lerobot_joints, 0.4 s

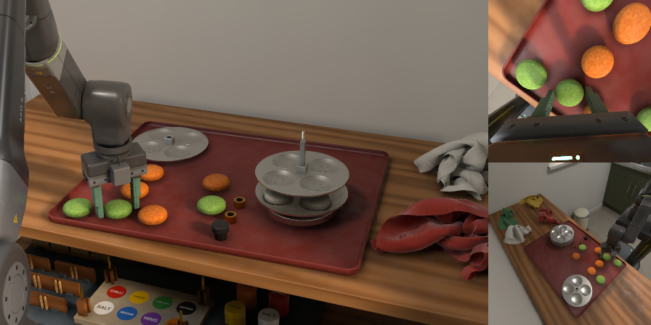R joints -100 46 92 5 38 -34, 27 499 26, -7 8 -99, 77 64 0, 60. Torso joints 474. Base. Camera 502 -521 702, -19 86 -47, 98 21 -1
{"j1.pos": -99.8, "j2.pos": 45.6, "j3.pos": 91.6, "j4.pos": 5.1, "j5.pos": 37.6, "j6.pos": -34.0, "grip.pos": 55, "t1.pos": 474.3, "forward.pos": 0.0, "left.pos": 0.0, "turn_left.pos": 0.0}

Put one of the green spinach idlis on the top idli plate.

{"j1.pos": -99.8, "j2.pos": 45.2, "j3.pos": 91.5, "j4.pos": 5.0, "j5.pos": 38.3, "j6.pos": -33.9, "grip.pos": 48, "t1.pos": 474.3, "forward.pos": -0.2, "left.pos": -0.1, "turn_left.pos": 0.0}
